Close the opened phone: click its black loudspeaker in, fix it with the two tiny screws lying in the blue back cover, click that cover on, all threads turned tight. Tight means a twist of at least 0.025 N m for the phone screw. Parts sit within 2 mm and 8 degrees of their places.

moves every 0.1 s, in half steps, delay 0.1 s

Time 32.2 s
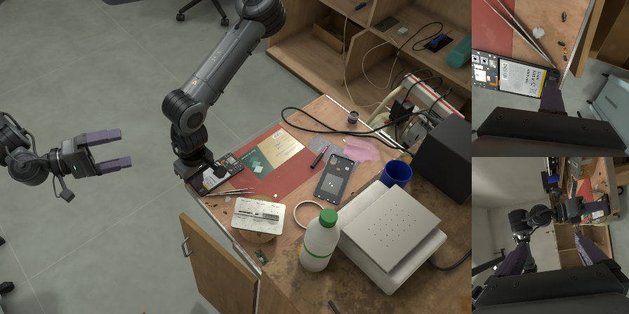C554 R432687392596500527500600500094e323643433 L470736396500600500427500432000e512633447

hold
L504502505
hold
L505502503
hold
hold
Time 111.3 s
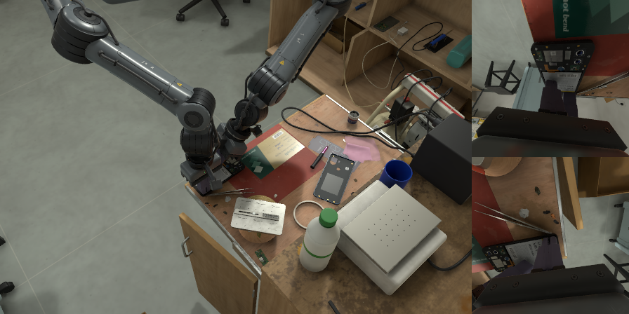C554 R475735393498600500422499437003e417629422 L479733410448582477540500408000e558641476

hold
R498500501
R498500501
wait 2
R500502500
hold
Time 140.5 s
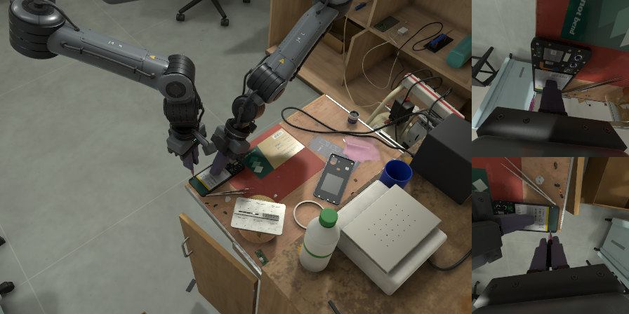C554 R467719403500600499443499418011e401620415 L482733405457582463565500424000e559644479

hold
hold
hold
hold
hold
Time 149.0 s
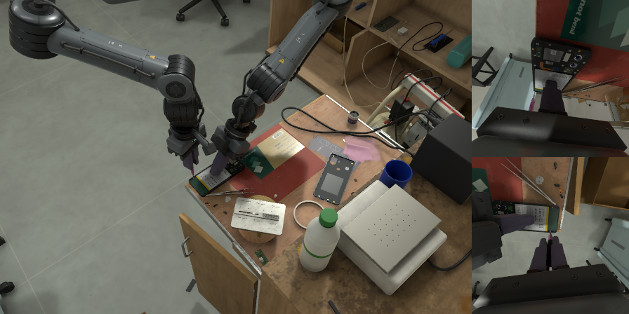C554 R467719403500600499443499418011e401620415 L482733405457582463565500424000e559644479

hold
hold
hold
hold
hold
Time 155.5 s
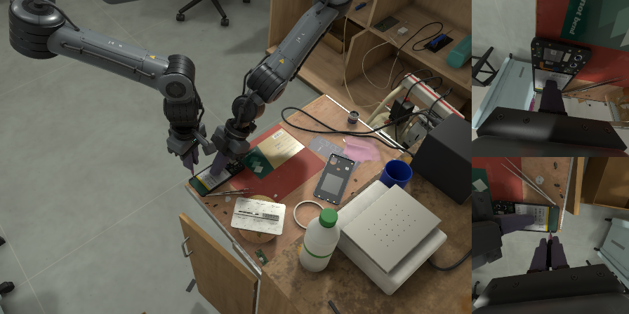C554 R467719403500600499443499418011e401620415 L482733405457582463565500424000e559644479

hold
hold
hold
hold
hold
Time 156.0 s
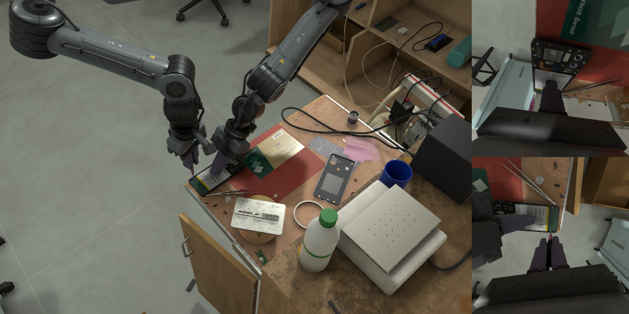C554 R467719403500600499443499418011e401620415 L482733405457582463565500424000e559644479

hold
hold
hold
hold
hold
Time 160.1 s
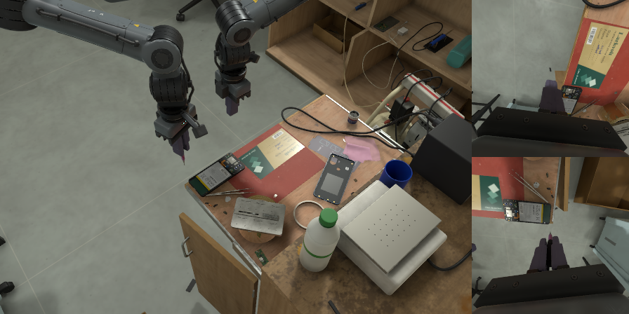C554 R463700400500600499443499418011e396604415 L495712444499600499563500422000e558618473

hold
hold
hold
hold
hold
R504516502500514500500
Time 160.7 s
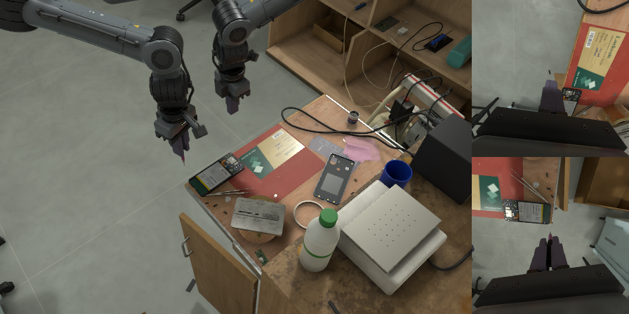C554 R463700400500600499443499418011e396605415 L495712444500600500563500422000e557617472

R507532505500528500500
R509538508502532499500
R511536507502532499500
R510536505500532500500
R510536505500532500500
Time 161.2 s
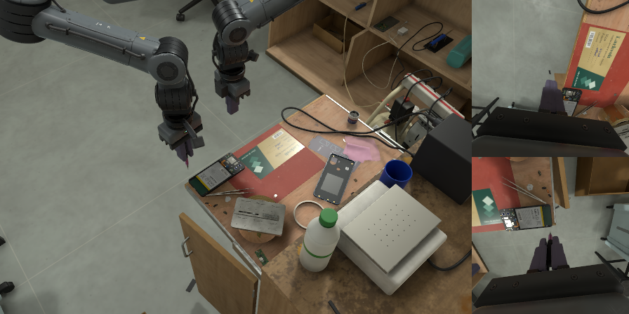C554 R465708401500600500426500433011e398612414 L495712444500600500563500422000e557617472

R509538508500532500500
R508534506500536500500
R505520503499562498500
R503506500499588498500e499508498
R499500498500600500500e502494499
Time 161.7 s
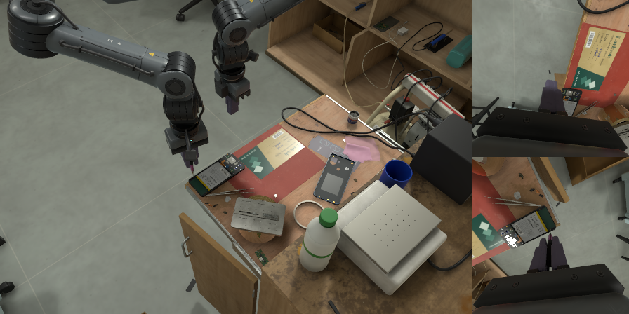C554 R467717403500600500405500468011e400620414 L495712444500600500563500422000e557617472

R500498500500602500500e501496502
R500500500500602500500e502496499
R500500500500602500500e502500499
R500500500502604499500e500500500 Le498500501
R502500499502604499500e499502498
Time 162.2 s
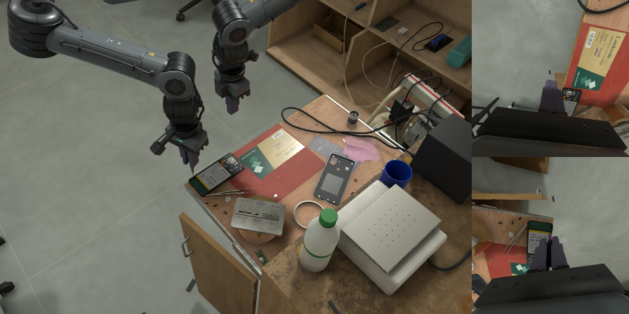C554 R467717403500600499421500561011e400620414 L495712444500600500562500422000e557617472

R500498500500602500500e503500500 L500500500e501498502
R500498500500602500500
R500502500500604500500e500504500
R499502498501604502500e507486502 Le499500498
R502498499500602500500
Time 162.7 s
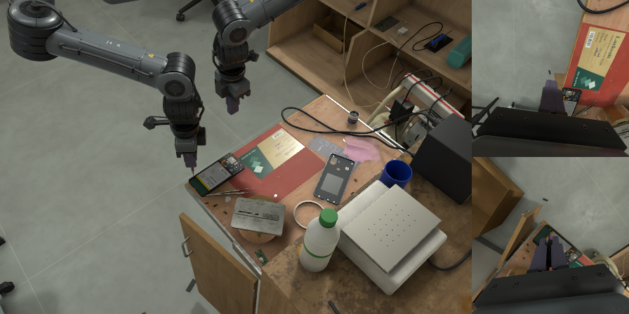C554 R467717403500600500508500600011e400621414 L495712444500600500563500422000e557616471

R500500500500602500500e499504498
R498500501500604500500e500498497
R500500500500596500500
R500500500500558500500
R500500500500520500500
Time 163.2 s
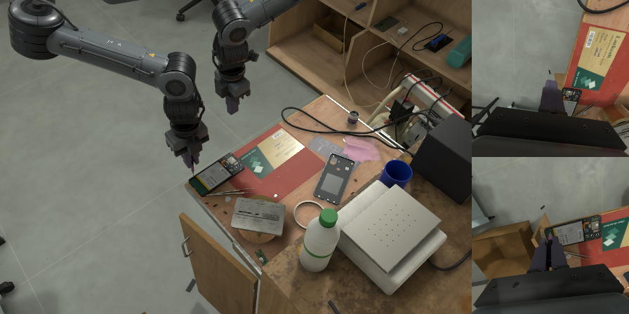C554 R467717403500600500587500549011e400621414 L495712444500600500563500422000e557617472

hold
hold
hold
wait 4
R498504501
R498508501
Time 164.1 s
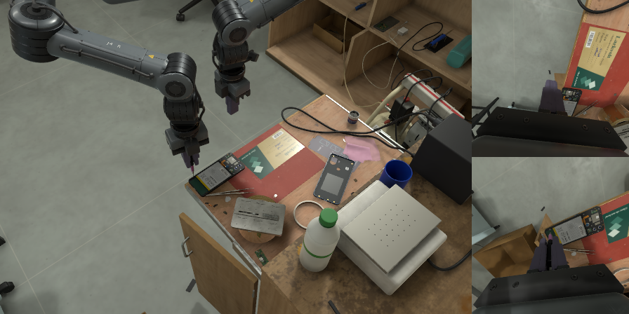C554 R467717403500600500591500542011e400622414 L495712444500600500562500422000e557617472

R497510500
hold
R500504500
hold
hold
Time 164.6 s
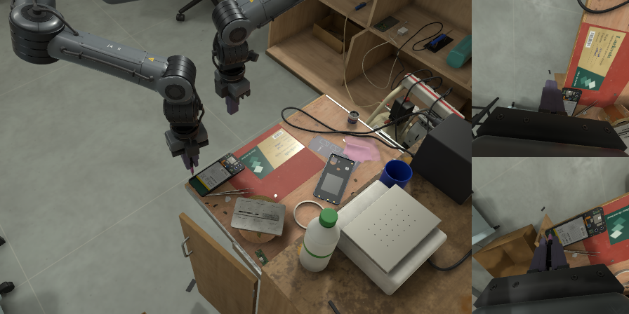C554 R467719403500600500591500542011e400623414 L495712444500600500563500422000e557617472

hold
R500500500
R500504500
R498506501
R498506501500494500500
R498506501500456500500
R498506501500414500500e507478499
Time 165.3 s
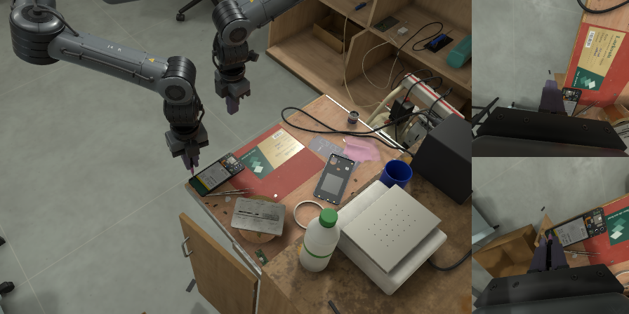C554 R467719403500600500590500543011e400623414 L495712444500600500563500422000e557617472

R500506503500396500500
R500506503501392502500
R500506503501392502500e515472506
R498506504500394500500
R497506503500394500500e514470507
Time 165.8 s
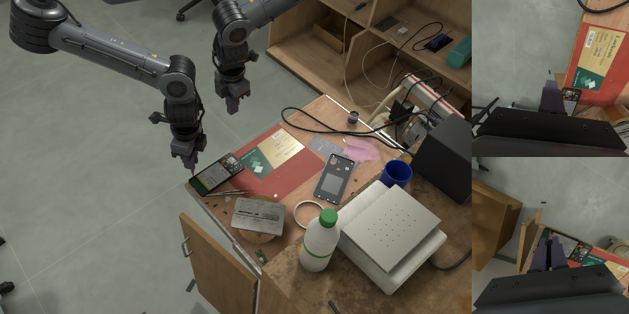C554 R467719403500600500519500598011e403616415 L495712444500600500562500422000e557617472

R497506503500392500500
R498506501501392502500e520468512
R500506503500392503500e520476512
R498506504498394501500e510492505
R497506503500394500500e500500500
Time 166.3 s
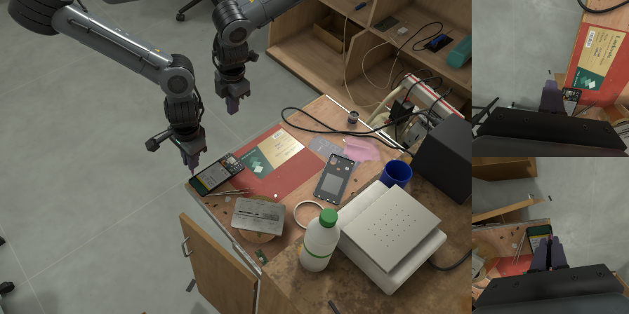C554 R467719403499600500426499567011e407608418 L495712444500600500562500422000e557617471

R497506503501392502500e500502500
R498506501501394502500e504500502
R498506501500394500500e500500500
R498506501500394500500e499504498
R498506501500394500500e499506498
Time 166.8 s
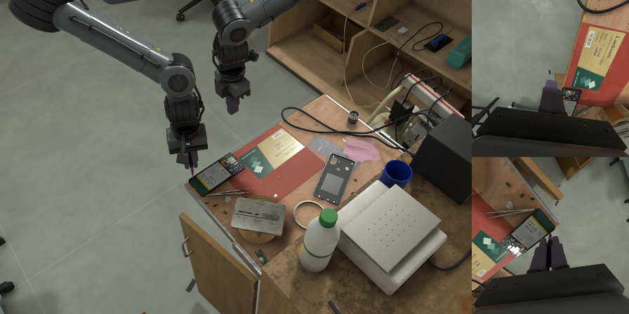C554 R467719403499600500404499472011e407607418 L495712444500600500562500422000e557617472

R498506501501394502500e500502500
R498506501501392502500e500502500
R498506501500392500500e495506497
R498506501500394500500
R498506501501402502500e504500502
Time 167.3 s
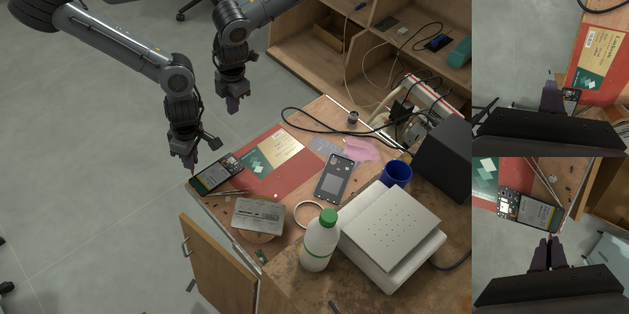C554 R467719403500600499474499403011e407607418 L495712444500600500562500422000e557617472

R498506501501438502500
hold
hold
R497506503500500500500
hold
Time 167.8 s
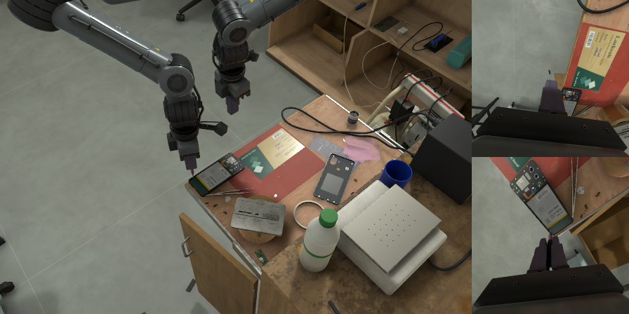C554 R467719403500600500521500402011e407606418 L495712444500600500563500422000e557617472

hold
hold
R500498503
R501490502
R503482500
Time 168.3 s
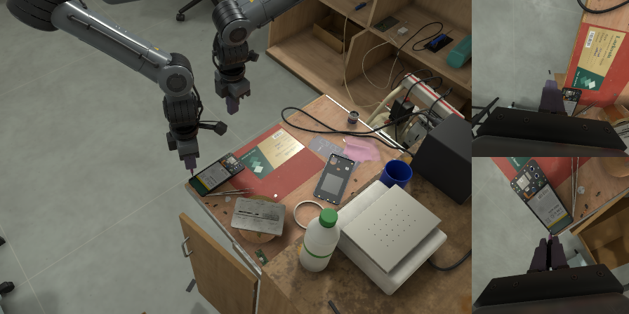C554 R467719403500600500521500402011e407606418 L495712444500600500562500422000e557617472

R502480499
R499486498
hold
R500500500
hold
hold
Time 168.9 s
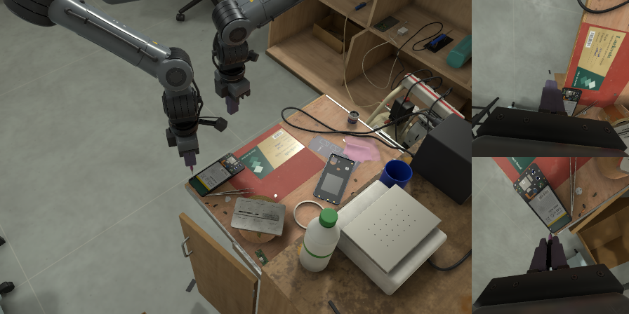C554 R467715403500600500521500402011e406604418 L495712444500600500563500422000e557617472

hold
hold
R506478500500500497500 L537488510e522468529
R514458504500500494500 L572474517498500501526e551460567
R538464507504498483500 L576472509495502507500e556480581
R559484513508498475500 L560482496495508512500e548496578
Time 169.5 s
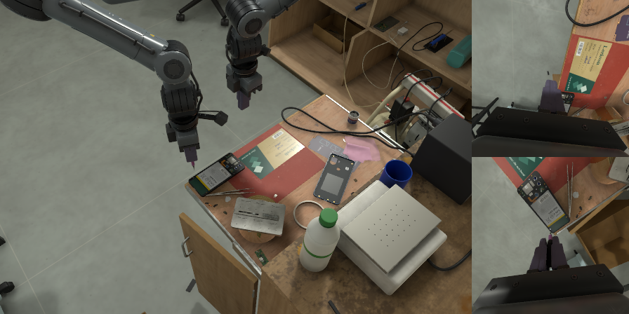C554 R469710403504600500521499402011e405601418 L505708446499600499562500422000e562612479

R564494514508498469500 L540488476491512518500
R567494514508498467500 L527490461488512523500
R571492516508498467500 L522490455486514527500
R570492514508498467500 L522492455486516527500
R568492516508498467500 L523492457485514526500
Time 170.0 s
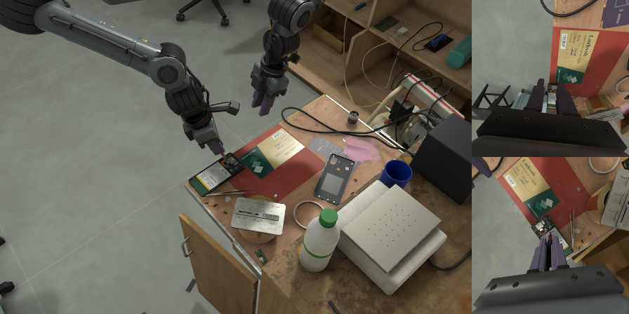C554 R488707407532594508523500403011e400606416 L514705437477597490552504415026e573613497

R568492516508498467500 L522492455485514526500
R568492516508498467500 L522490455485514526500
R568490516508498467500 L523490457485514526500
R567490514508498467500 L523488459486516527500
R561492514508498469500 L523488459488514526500e500504494
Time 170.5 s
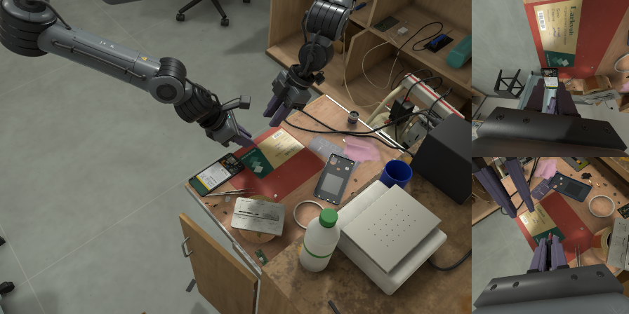C554 R507705411560579516526500403011e397618414 L521702425452586483538503408026e576618505

R539494509504498480500 L523490457485514526500e497502487
L522490461487514524500e497508481
L512494477492508515500
L504498492
hold
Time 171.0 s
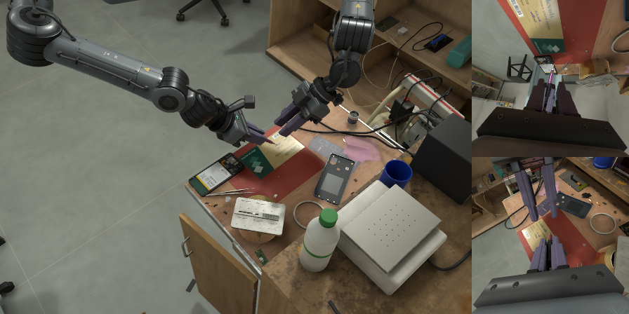C554 R514704413568571519527500404011e398624414 L525700416435573481527500404026e575619502

hold
L486514496
L472530492
L467536492
L472530492
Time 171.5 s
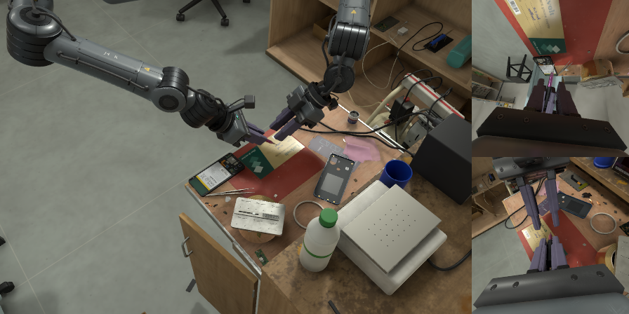C554 R514704413568571519527500404011e398624414 L522704415435573481528500404026e575621500

L479524494
L486518496
L493510498
hold
hold
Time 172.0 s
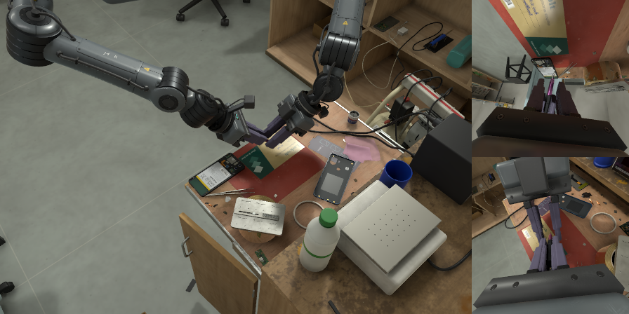C554 R514704413568571519527500404011e398624414 L517709414435573481528500404026e573624497

L500500500500500500494
hold
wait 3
L500500500500500500494
hold
L500500500500500500495
